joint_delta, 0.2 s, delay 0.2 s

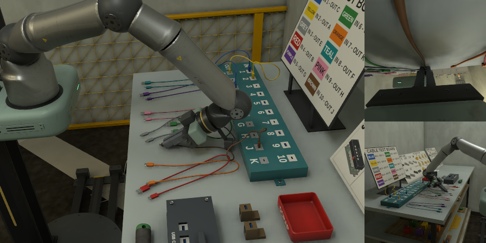R joints 33 65 19 80 -19 95 6, 423 -173 15, -81 18 -56, -22 -98 0, 5. Torso joints 564. Camera 432 -1041 656, 3 83 -55, 100 -7 -5

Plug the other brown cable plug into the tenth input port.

R499466498514507496514495
